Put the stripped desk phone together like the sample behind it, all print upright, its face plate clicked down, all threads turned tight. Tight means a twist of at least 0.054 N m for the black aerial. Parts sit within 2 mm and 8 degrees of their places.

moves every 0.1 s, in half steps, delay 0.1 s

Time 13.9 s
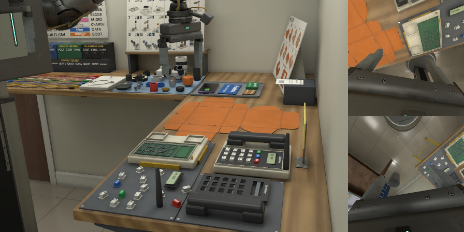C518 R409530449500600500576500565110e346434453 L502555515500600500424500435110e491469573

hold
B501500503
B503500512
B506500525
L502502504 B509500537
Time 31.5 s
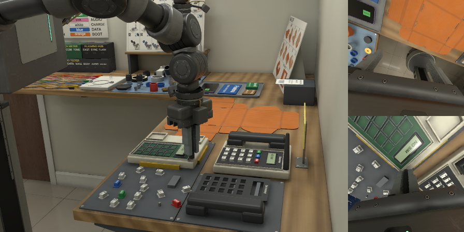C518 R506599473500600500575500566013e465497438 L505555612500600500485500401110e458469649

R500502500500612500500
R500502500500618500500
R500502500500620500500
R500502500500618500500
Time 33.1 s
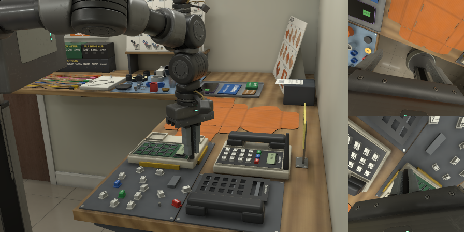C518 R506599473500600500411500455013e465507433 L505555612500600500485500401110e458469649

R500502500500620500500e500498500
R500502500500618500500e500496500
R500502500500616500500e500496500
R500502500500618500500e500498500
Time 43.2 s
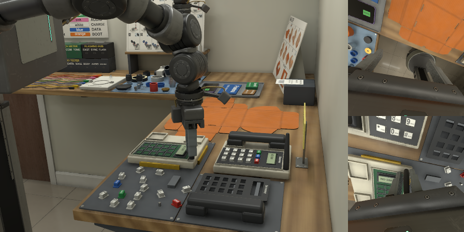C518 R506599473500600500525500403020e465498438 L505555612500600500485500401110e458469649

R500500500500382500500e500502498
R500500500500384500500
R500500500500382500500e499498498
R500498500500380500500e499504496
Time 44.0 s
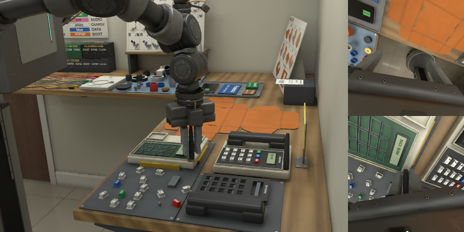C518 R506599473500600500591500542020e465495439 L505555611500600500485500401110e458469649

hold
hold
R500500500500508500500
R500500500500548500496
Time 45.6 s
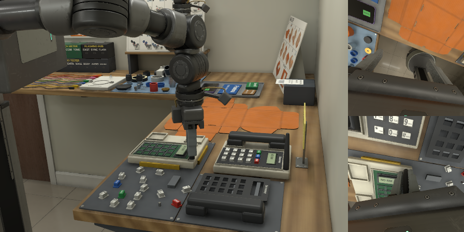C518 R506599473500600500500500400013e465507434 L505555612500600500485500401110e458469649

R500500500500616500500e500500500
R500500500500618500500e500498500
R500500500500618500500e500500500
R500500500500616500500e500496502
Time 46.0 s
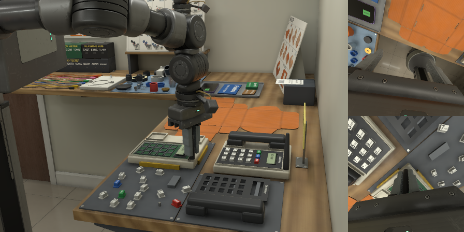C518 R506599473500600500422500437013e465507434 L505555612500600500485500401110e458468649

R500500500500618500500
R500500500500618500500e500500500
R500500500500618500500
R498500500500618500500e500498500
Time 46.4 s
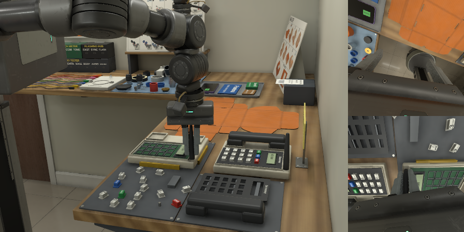C518 R506599473500600500402500519013e465507434 L505555612500600500485500401110e458469649

R498500500500620500500e500496500
R500500500500618500500e500496500
R500500500500616500500e500504500
R500500500500616500500e500502500
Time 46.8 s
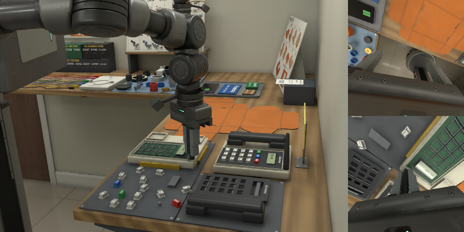C518 R506599473500600500452500588013e465507434 L505555612500600500485500401110e458468649

R500500500500610500500
R500500500500570500500
R498500500500526500500
hold
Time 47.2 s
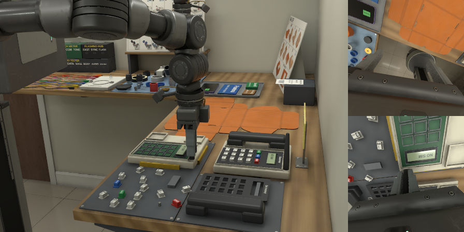C518 R506599473500600500522500597013e465509433 L505555612500600500485500401110e458469649

hold
R500500500500498500510
R500500500500498500507
R500500500500500500500
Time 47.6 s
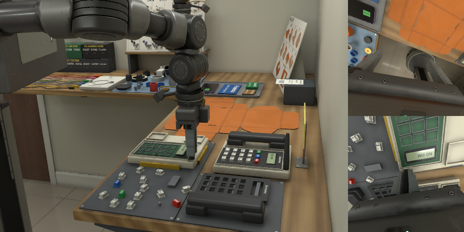C518 R506599473500600500524500597018e465509433 L505555612500600500485500401110e458469649

hold
R500500500500492500500
R498500500500452500500e501482506
R498498500500408500500
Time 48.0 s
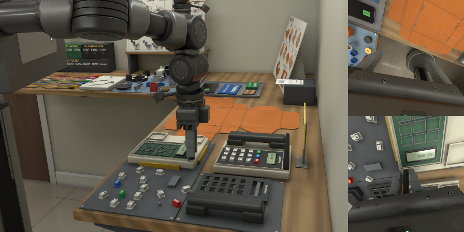C518 R506600473500600500518500598020e465509433 L505555612500600500485500401110e458469649

R500498500500386500500
R500498500500384500500
R500500500500380500500e501472513
R500500500500382500500
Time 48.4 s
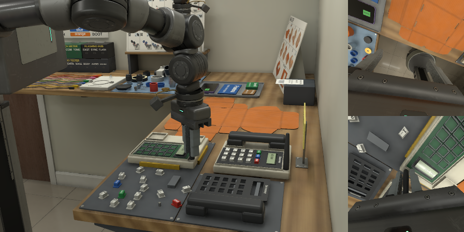C518 R506599473500600500440500580020e465504435 L505555612500600500485500401110e458469649

R500500500500382500500
R500498500500384500500
R498498500500384500500e500484508
R500500500500382500500e500498500
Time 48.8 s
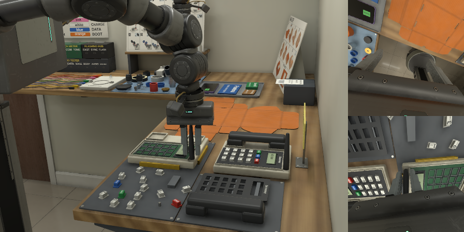C518 R506599473500600500400500504020e465498437 L505555612500600500485500401110e458469649

R500500500500382500500e500504498
R500500500500382500500e500500500
R500500500500382500500e500500500
R500500500500382500500
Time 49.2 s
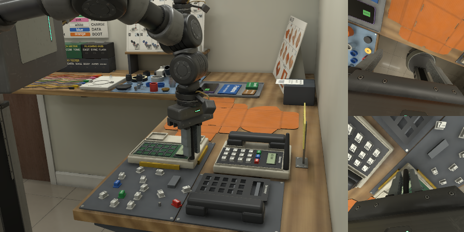C518 R506599473500600500432500426020e465498438 L505555612500600500485500401110e458469649

R500500500500380500500e500496502
R500498500500382498500e499504496
R499500498500384500500
R500500498500384500500e500500500
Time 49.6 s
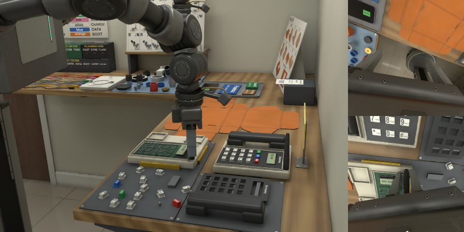C518 R506599473500600500514500401020e465498438 L505556612500600500485500401110e458469649

R500500500500382500500e500504498
R500500500500382500500e500504498
R500500500500382500500e499502496
R500500500500382500500e500500500
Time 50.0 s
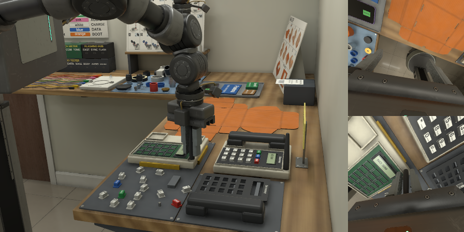C518 R506599473500600500585500447020e465498438 L505555612500600500485500401110e458469649

R500500500500382500500e500500500
R500498500500382500500e500500500
R498500500500384500500
R500500500500390500490
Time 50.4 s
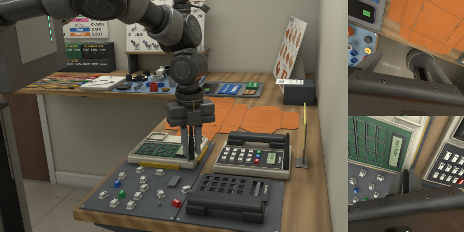C518 R506599473500600500595500531020e465498438 L505555612500600500485500401110e458469649

R500500500500430500500
R500498500500474500500
hold
hold
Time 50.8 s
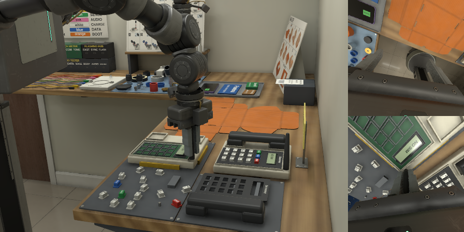C518 R506599473500600500573500568013e465495440 L505555612500600500485500401110e458469649

hold
R500500500500510500496
R500500500500550500500
R500500500500592500500
R500500500500612500500
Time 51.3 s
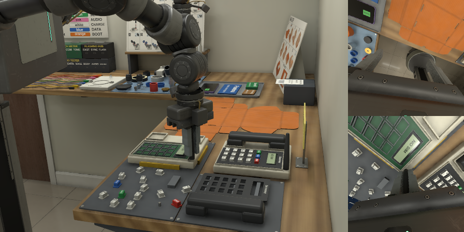C518 R506599473500600500583500556013e465496439 L505555612500600500485500401110e458469649

R498500500500618500500
R500500500500618500500
R500500502502616500500
R500500500500618500500
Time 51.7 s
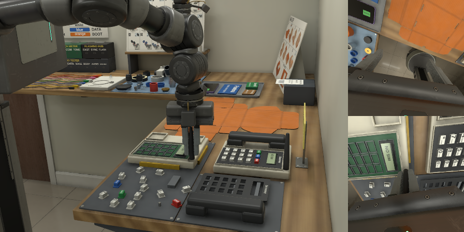C518 R506600473500600499597500474013e465502436 L505555612500600500485500401110e458469649

R500500500500618500500
R500500500500618500500e499514494
R500500500500618500500e500502500
R500500500500616500500e500496500
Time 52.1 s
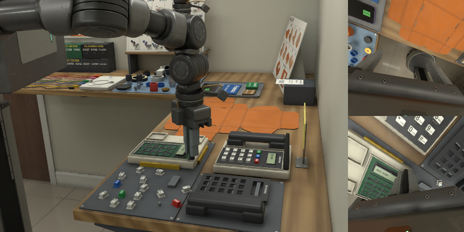C518 R506600473500600500541500409013e465507434 L505555612500600500485500401110e458469649

R500500500500618500500e499500496
R500500500500616500500e499500496
R500500500500618500500e500500500
R500500500500618500500e500500500
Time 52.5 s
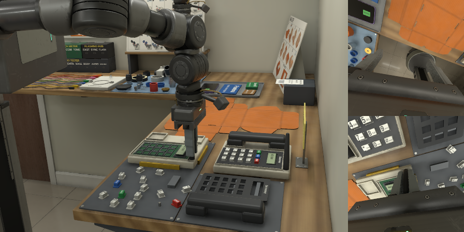C518 R506600473500600500456500410013e465507434 L505556612500600500485500401110e458469649

R500500500500618500500e500496500
R500500500500618500500
R500500500498618500500e500498500
R500500500500618500500e500498500
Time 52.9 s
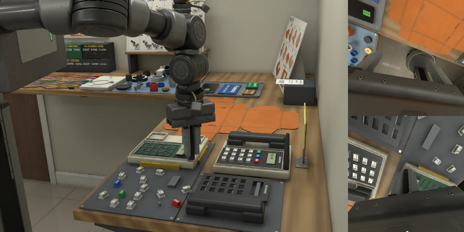C518 R506600473500600500403500475013e465507434 L505555612500600500485500401110e458468649

R500500500500616500500e500498500
R500500500500618500500e500498500
R498500500500618500500e500500500
R498500500500618500500e500502500
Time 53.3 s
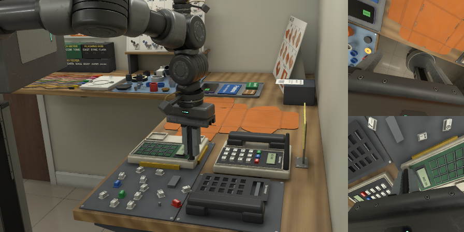C518 R506600473500600500419500559013e465507434 L505555612500600500485500401110e458469649

R500500500500618500500e500502500
R500500500500618500500
R500500500500610500500
R498500500500568500500
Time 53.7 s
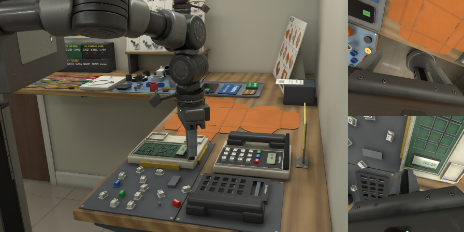C518 R506600473500600500494500600013e465508433 L505556612500600500485500401110e458469649

R500500500500526500500
hold
hold
R500500500500498500510
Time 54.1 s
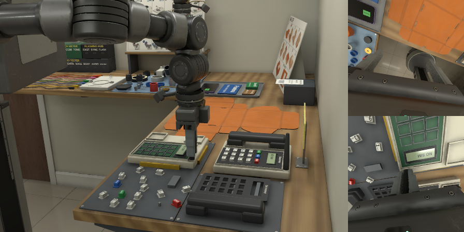C518 R506600473500600500525500597013e465511433 L505555612500600500485500401110e458469649

R500500500500498500507
hold
hold
R498498500500492500500
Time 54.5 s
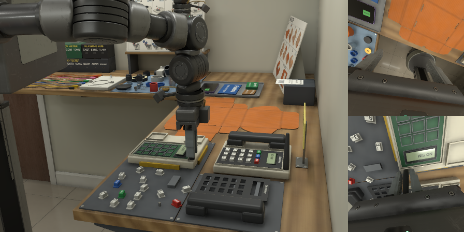C518 R506600473500600500524500597020e465511433 L505555612500600500485500401110e458469649

R498498500500452500500e500482500
R500500500500408500500
R500500500500386500500
R500500500500382500500e502474511
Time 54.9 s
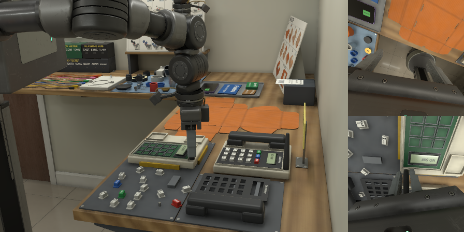C518 R506600473500600500490500599020e465508434 L505555611500600500485500401110e458469649

R500500500500380500500
R500498500500382500500
R498500500500384500500e501470515
R500500500500382500500
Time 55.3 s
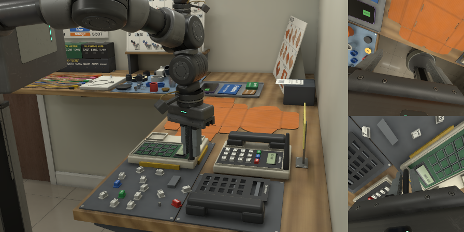C518 R506600473500600500417500556020e465503435 L505555612500600500485500401110e458469649

R500498500500384500500
R500498500500382500500e501490506
R500500500500384500500e500500500
R500502500500384500500e500500500
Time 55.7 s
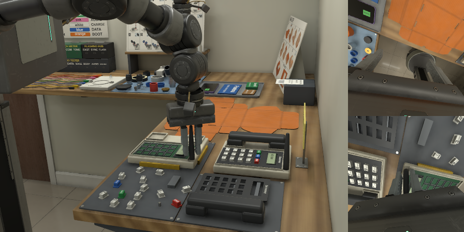C518 R506599473500600500404500471020e465498438 L505555612500600500485500401110e458469649

R500500500500384500500e500500500
R500498500500384500500e499502496
R500500500500380500500e499498498
R500500498500382500500e500500500
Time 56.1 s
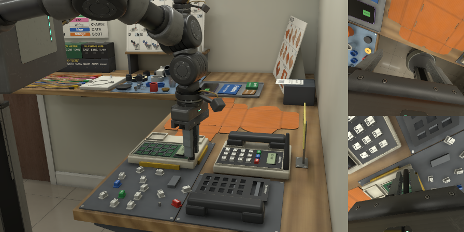C518 R506600473500600500460500408020e465498438 L505555612500600500485500401110e458469649

R500500500500382500500e500500500
R500500500500384500500e500500500
R500500500500382500500e499502496
R498498500500382500500
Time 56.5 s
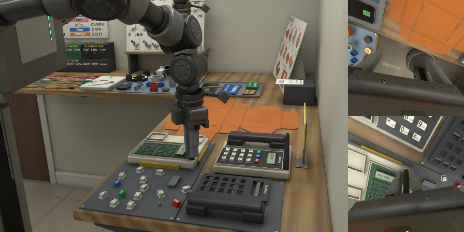C518 R506600473500600500545500411020e465498438 L505555612500600500485500401110e458469649

R498500500500382500500e500498500
R500500500500382500500e499504496
R500500500500384500500e500502500
R500498500500382500500e500500500
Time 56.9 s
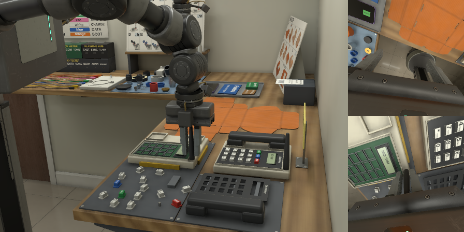C518 R506600473500600500597500477020e465498438 L505555612500600500485500401110e458469649

R500500500500382500500
R500500500500390500490
R500498500500432500500
R498500500500474500500
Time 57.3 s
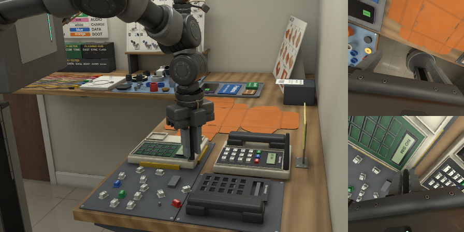C518 R506600473500600500581500559017e465496439 L505555612500600500485500401110e458469649

hold
R500500500500508500500
R500500500500546500496
R500500500500586500500
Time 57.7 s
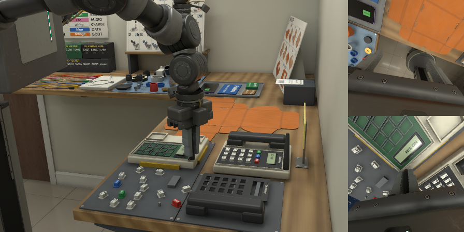C518 R506600473500600500575500566013e465495440 L505555612500600500485500401110e458469649

R500500500500604500500
R500500500500608500500
R500500500500608500500
R500500500500608500500
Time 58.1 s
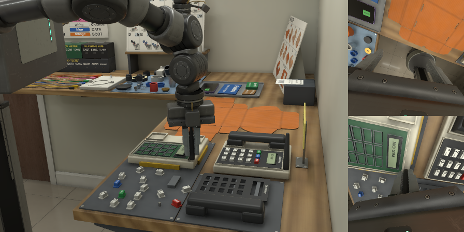C518 R506600473500600500600500501013e465500437 L505555612500600500485500401110e458469649

R500500500500608500500
R500500500500608500500
R498500500500608500500
R498500500500608500500e499510496
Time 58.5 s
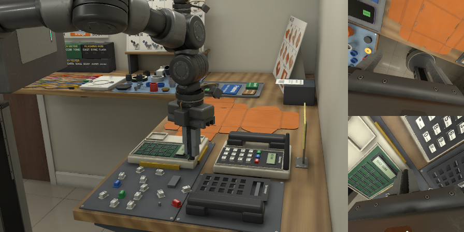C518 R506600473500600500570500428013e465506434 L505555612500600500485500401110e458469649

R500500500500608500500e500500500
R500500500500608500500e500496500
R500500500500608500500e500500500
R500500500500608500500e500500500
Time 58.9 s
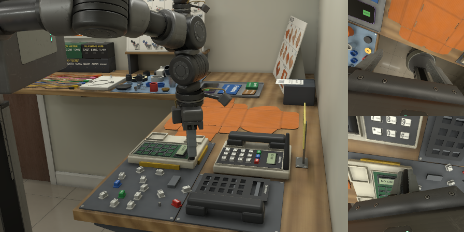C518 R506600473500600500496500400013e465507434 L505555612500600500485500401110e458469649

R500500500500608500500e500502500
R498500500500610500500e500494502
R500500502500610500500
R500500502500602500500e500496500
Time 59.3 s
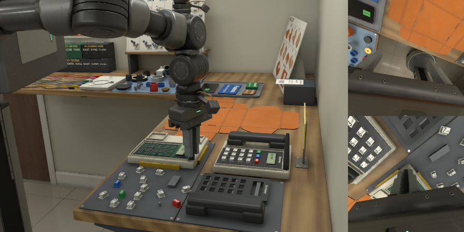C518 R506600473500600500426500433014e465507434 L505555612500600500485500401110e458469649

R500500500500564500500
R500500500500524500500
hold
hold
